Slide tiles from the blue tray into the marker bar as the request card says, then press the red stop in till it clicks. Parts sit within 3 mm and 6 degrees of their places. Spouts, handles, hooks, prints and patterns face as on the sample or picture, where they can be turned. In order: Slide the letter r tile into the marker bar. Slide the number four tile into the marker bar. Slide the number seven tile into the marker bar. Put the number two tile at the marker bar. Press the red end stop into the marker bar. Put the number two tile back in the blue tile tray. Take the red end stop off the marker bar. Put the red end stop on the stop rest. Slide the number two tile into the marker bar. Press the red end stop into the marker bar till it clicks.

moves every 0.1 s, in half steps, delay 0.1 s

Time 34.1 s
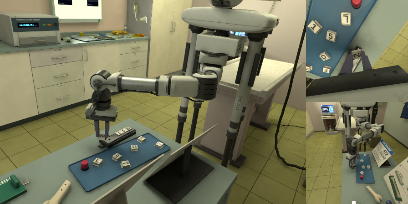C525 R459630434500600500401500514025e549567428

R498520501498564500500
R500516500498562500500
R502512500500552500500
R500508500500538500500
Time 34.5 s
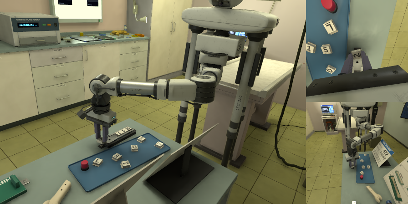C525 R459634434500600500413500550025e549569428

R500504500500522500500
hold
hold
hold
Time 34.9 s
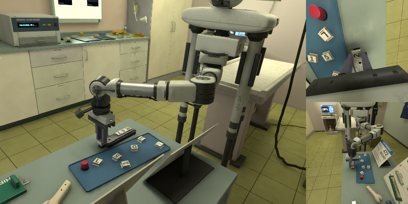C525 R459635434500600500424500565025e549570428

R500504502
R503508505
R506508510
R509504512
R514502518
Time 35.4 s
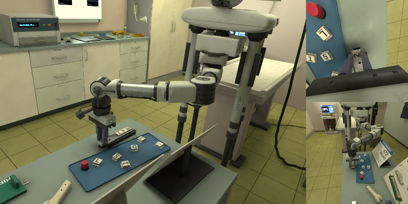C525 R460636436500600500424500564025e550570428

R519504523
R529506533
R536508541
R535510543506500493504
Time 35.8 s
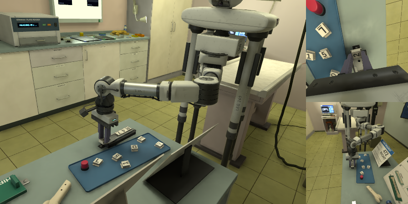C525 R461635437497600498423499564026e552569427

R532512538
R529510533
R524508528502500499504
R518508521502500499500
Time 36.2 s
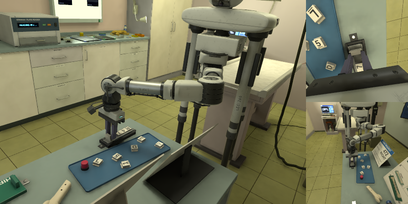C525 R468636445499600499423500564025e557569426

R511506513
hold
hold
R501506502
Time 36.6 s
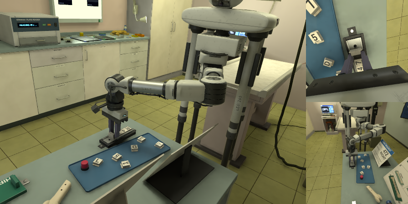C525 R469636447499600499423500564025e557568426

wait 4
R500500500500500500500
hold
hold
hold
R500500500500500500515
hold
hold
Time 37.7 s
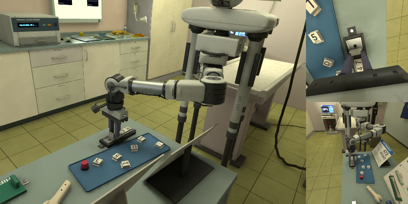C525 R469636447499600499423500564028e557568426

hold
hold
hold
R500488500502500499500
R499474496502502499500
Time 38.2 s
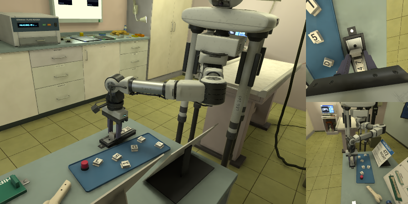C525 R469635447499600500423500564040e557568426

R490460473500504498500
R478454444500506500500
R466462416
R461476401500504500500
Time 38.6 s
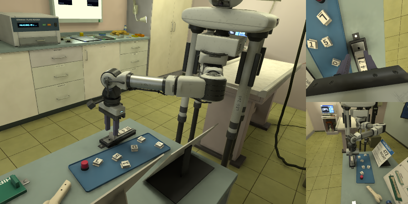C525 R467628440500600500425500566040e556566426

R457490392500506500500
R458498390
R457504394498506501500
R460506398498506501500
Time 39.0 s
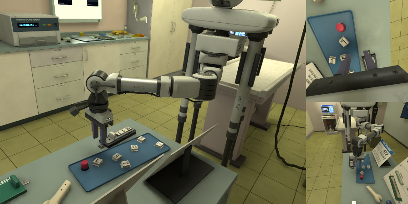C525 R457626416500600501428499569040e547567429

R465510412
R472516428498504500500
R480520454498504500500
R489522475
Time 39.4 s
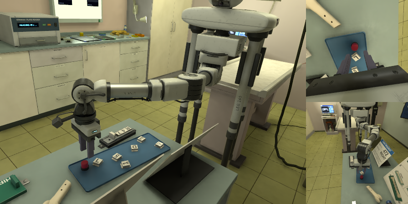C525 R452628402500600501430500571040e536570434

R496516489
hold
hold
hold
R498512501
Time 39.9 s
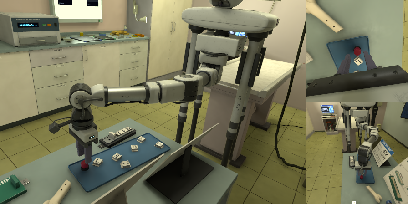C525 R451630400500600500430500572040e535571434

R498526501
R498534501500502500500
R498530500
R500520500
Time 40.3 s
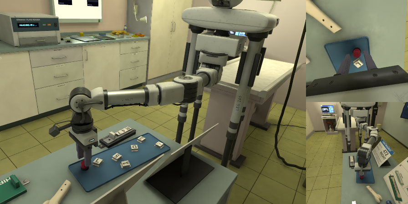C525 R451635400500600500431500572040e535573434

R500512500
R500506500
hold
hold
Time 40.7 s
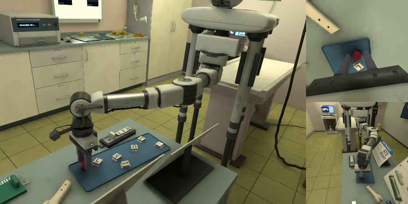C525 R451637400500600500431500572040e535574434

R500500500500500500471
hold
hold
hold
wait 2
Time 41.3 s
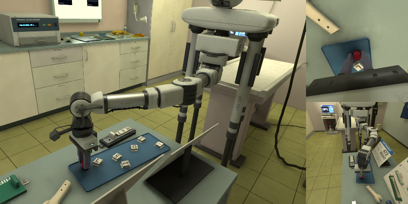C525 R451637400500600500431500572023e535574434

hold
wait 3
R500486500
R501472504
R506454520500498500500
